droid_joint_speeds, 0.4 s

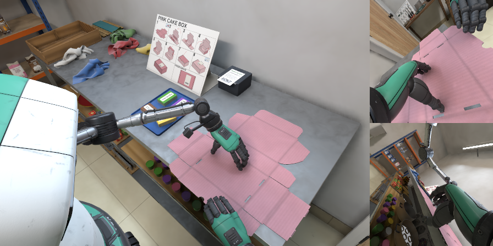R joints -10 44 -17 117 124 -40 -114, 363 -64 810, 43 64 -63, -1 71 71, 53, tips 15 13 125, 21 80 125, 4 81 125, -12 81 122, -28 83 109. L joints 62 27 -58 77 84 -67 -51, 543 34 814, 2 -3 -100, -9 100 -3, 96, tips 15 13 123, 21 -106 124, 5 -105 125, -13 -107 122, -28 -105 102. Torso joints 228. Base. Camera 136 -258 1510, 45 55 -71, 70 -70 -10

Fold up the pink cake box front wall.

[0.06, 0.10, -0.01, 0.10, 0.01, 0.08, 0.12, 0.46, 0.000, 0.000, 0.000, 0.000, 0.000, 0.000, 0.000, 0.000, 0.000, 0.000, 0.000, 0.000, 0.000, 0.000, 0.000, 0.00, 0.00, 0.00, 0.00, 0.00, 0.00, 0.00, 0.00, 0.000, 0.000, 0.000, 0.000, 0.000, 0.000, -0.001, -0.003, 0.000, 0.000, 0.000, 0.000, 0.000, 0.000, 0.000, 0.000, 0.000, 0.000, 0.000]
